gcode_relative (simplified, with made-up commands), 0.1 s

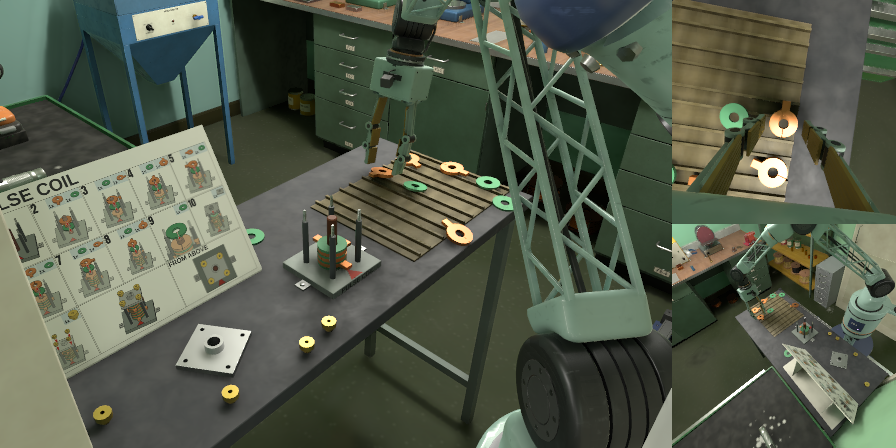R 622 -628 43, 5 21 -98, 98 -18 2, 74. Base. Camera 57 509 693, 44 -71 -55, -85 -53 0

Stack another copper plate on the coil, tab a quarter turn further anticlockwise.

G91 G1 X0.5 Y1.4 Z-3.5 A0.0 B0.0 C0.0 S73.8
